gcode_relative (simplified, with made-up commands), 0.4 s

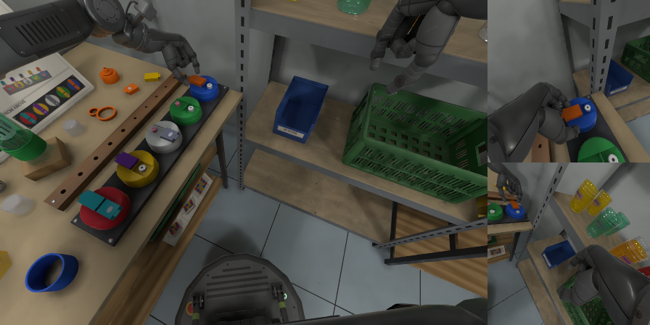R 399 -249 1048, 0 0 -100, 100 1 0, 24, tips 15 20 124, 15 74 126, 6 43 74, -10 40 66, -21 39 59. L 660 79 874, -21 -37 -90, -87 49 0, 25, tips 14 -19 124, 15 -75 126, 6 -43 73, -10 -40 65, -21 -40 59. Base. Camera 159 -9 1233, 50 -7 -86, -10 -99 2

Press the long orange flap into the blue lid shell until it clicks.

T1 G91 G1 X-0.2 Y0.4 Z0.2 A0.0 B0.0 C0.0 S23.7
T2 G91 G1 X-8.1 Y0.9 Z-12.6 A0.0 B0.0 C0.0 S23.5
T2 M100 (thumb) -0.2 -0.9 0.2
T2 M100 (index) -0.3 0.9 0.2
T2 M100 (little) 0.0 1.2 0.6
